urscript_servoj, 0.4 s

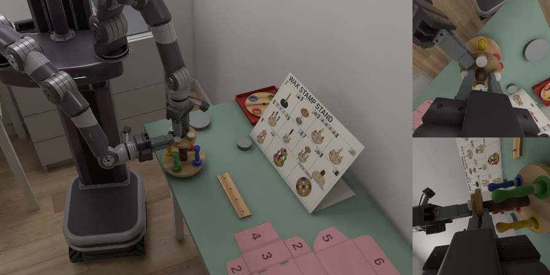R joints -45 98 3 48 -63 -75 117, 338 367 148, -25 97 0, -1 0 -100, 11. L joints 39 23 35 101 -1 21 -167, 325 408 185, 0 0 -100, -79 62 0, 35. Torso joints 877. Base. Camera 1444 370 1279, -70 8 -71, 11 99 0
servoj([-0.7936, 1.7107, 0.0522, 0.8425, -1.0921, -1.3093, 2.0482]) # right
rq_move(225) # right
servoj([0.6865, 0.3967, 0.6191, 1.7674, -0.0133, 0.3580, -2.9082]) # left
rq_move(161) # left
set_torso([0.877])
set_base([0.000, 0.000, 0.0000])

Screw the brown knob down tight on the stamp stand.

servoj([-0.7940, 1.7100, 0.0530, 0.8437, -1.0870, -1.3072, 2.0465]) # right
rq_move(255) # right
servoj([0.6841, 0.3882, 0.6202, 1.7686, -0.0273, 0.3634, -2.3485]) # left
